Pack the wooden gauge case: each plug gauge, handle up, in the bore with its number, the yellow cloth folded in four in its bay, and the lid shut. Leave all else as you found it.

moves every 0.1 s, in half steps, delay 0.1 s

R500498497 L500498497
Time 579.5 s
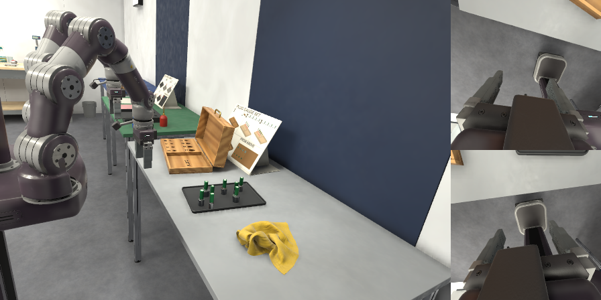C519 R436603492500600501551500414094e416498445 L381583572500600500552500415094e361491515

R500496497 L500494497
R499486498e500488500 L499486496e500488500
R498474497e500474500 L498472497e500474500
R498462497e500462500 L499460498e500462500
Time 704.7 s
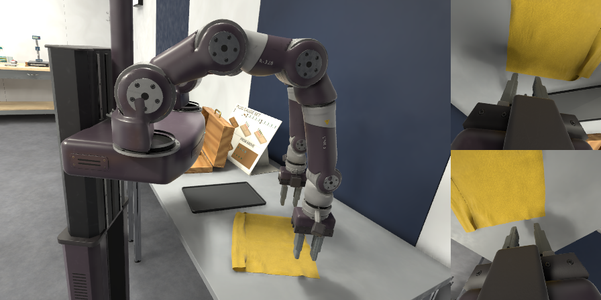C519 R566622401500600500600500495034e538501397 L570622468500600500400500505033e546498470

hold
R506500502 L506500500
R524502504501500503500 L522502504499500502500
R540506506501498504500 L537506509501500504500
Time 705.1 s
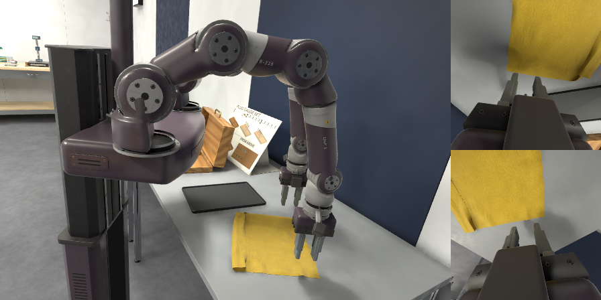C519 R567622402500600500600500495034e538501397 L571622468500600500400500505033e547499471

R546510508501498504500 L545510510500500506500
R540518508501500504500 L540518508501500504500
R524528504 L521528506
R510538502 L508536503
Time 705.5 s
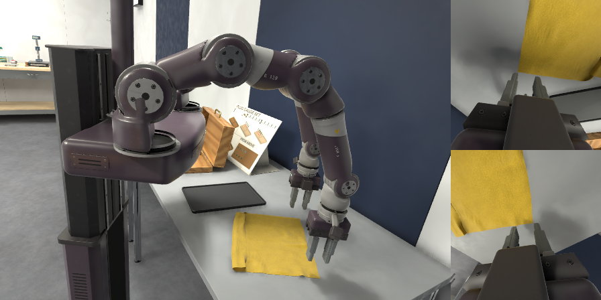C519 R577626403496600500600504495034e541508397 L580626470496600500400496505033e549505472

R500542500 L500542500
R498540499 L498540499
R498536499 L498536499500500500500
R498526499 L498526499
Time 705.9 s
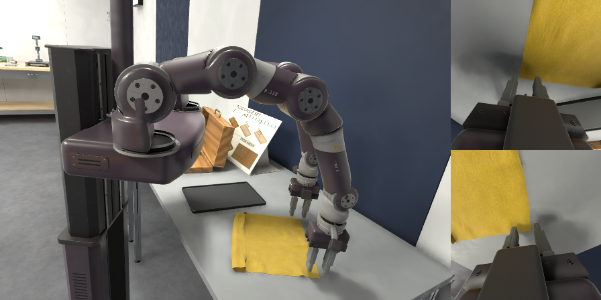C519 R577634403496600500600504495034e542518397 L580634470496600500400496505033e550514473

R496514499 L498514499
R496504499 L498506499
L497504501
R498502499 L497504501
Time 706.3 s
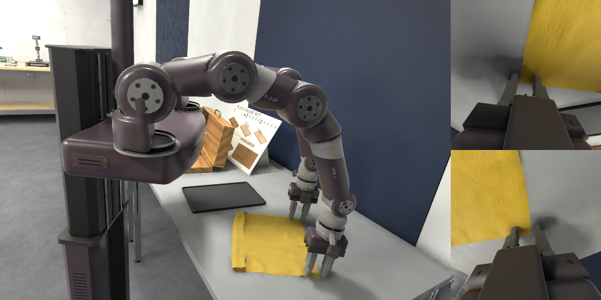C519 R577638403496600500600504495034e542521397 L580638470496600500400496505033e550518473

R498504499 L498504499
R498506499 L496506499
R498506499
hold
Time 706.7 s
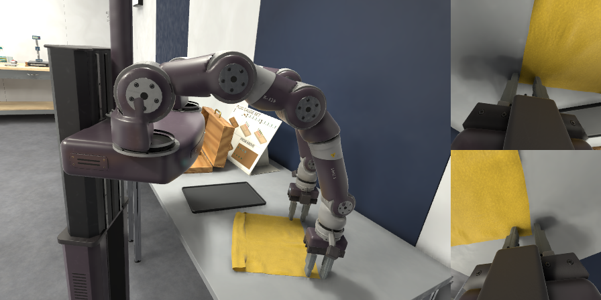C519 R577638403497600500600503495034e542522397 L580638470497600500400497505034e550519473

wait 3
R500504500 L496504499
R500504500500498500500
hold
R497504501500500500500
hold
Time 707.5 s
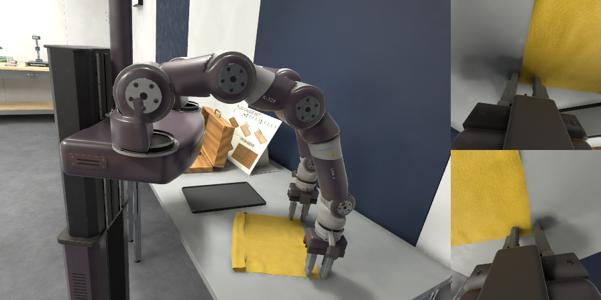C519 R577638403497600500600503496034e542522397 L580638470497600500400497505033e550519473

hold
R498504499500500500489 L498504499500500500489
R499504497500500500478 L497504501500500500478
hold
R499504497500500500494 L499504502500500500494
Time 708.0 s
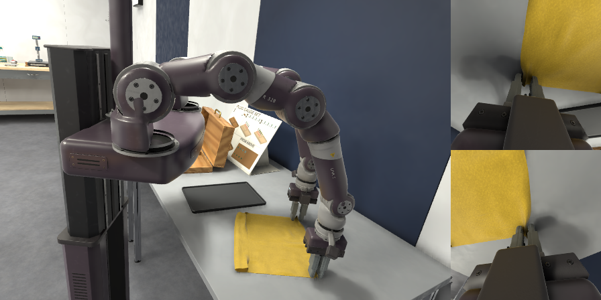C519 R577638403497600500600503496012e542522397 L580638471497600500400497505011e550519473

R499504496500500500494 L499504504500500500494
R498504495
L497504503
R497504497 L497504503
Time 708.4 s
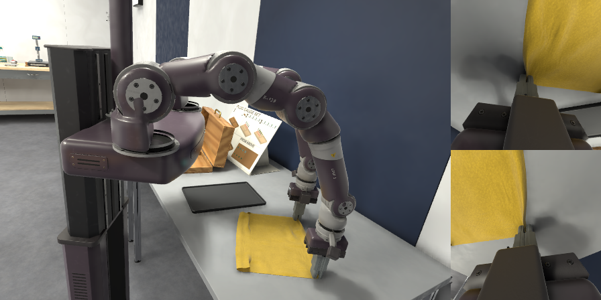C519 R577638403497600500600503496004e542522397 L580638471497600500400497505003e550519473

R497502497
R496498499 L496500499
R498490499499500496500 L496490499499500496500
R498482499500500494500 L498482499500500494500
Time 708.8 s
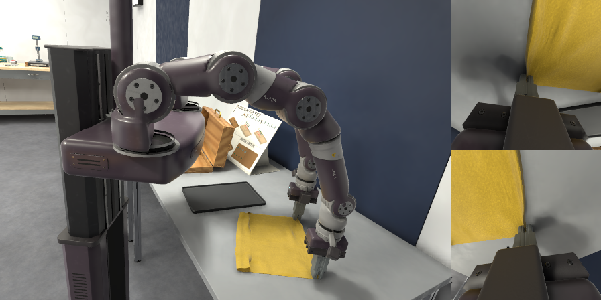C519 R577638402497600500600503496003e542522397 L580638471497600500400497505003e550519473

L498484499500500494500
R496492501
hold
hold
